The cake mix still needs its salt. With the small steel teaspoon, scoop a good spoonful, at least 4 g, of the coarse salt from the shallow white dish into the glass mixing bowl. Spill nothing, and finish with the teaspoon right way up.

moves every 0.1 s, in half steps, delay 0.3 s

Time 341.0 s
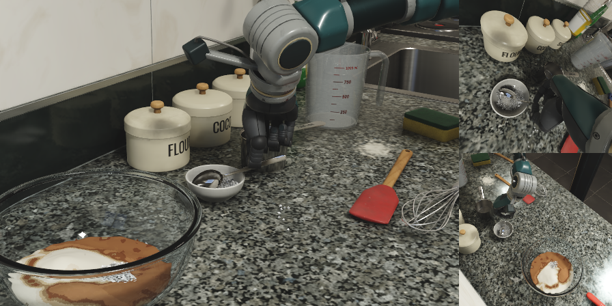C522 R510591448492598484502517599000t517539606i519552608m507544566r490542558l479541553e591523459

R516504496494506534500
R516502496494506534500
R515500494491504533500
R511498496493502528500
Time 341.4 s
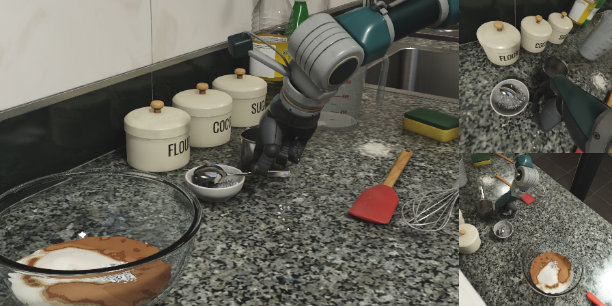C522 R511593448465592480500522598000t517539606i519552608m507544566r490542558l479541553e601522467

R507498497497502520500
R506500498497502510500
R503500497499500503500
hold
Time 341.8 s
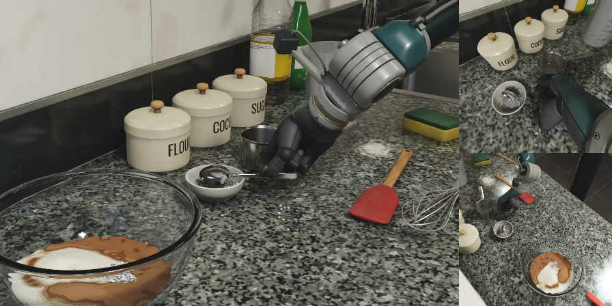C522 R513593447444579477498526596000t517539606i519552608m507544566r490542558l479541553e609521471

R504498499
Rt502502499i501496498
R502494499
R502488499
